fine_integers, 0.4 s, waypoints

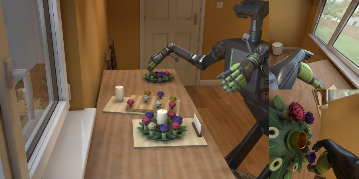R 299 -775 910, 39 -51 -77, 80 59 2, 51, tips 15 14 124, 24 79 125, 6 81 125, -10 41 60, -22 41 54. L 440 329 1189, 78 -34 -53, -43 -90 -6, 96, tips 15 12 123, 21 -106 124, 4 -106 125, -13 -107 122, -28 -104 102. Base. Camera 1128 1278 1585, -30 -88 -36, -95 32 -1
29893,-77453,91024,11242,22127,-3889,5125,1459,1376,12413,2440,7938,12499,617,8063,12530,-985,4122,5959,-2196,4069,5353,44022,32894,118877,25437,-6282,14244,9600,1502,1198,12309,2112,-10564,12424,397,-10618,12530,-1257,-10691,12154,-2816,-10437,10222,0,0,0

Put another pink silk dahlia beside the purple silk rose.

29842,-77474,91183,11243,22125,-3889,5216,1468,1271,12410,2340,8038,12499,613,8112,12528,-985,4055,6392,-2052,3906,5849,44017,32878,118885,25435,-6280,14245,9600,1501,1195,12310,2112,-10563,12425,397,-10616,12531,-1257,-10692,12153,-2816,-10436,10223,-1,0,1
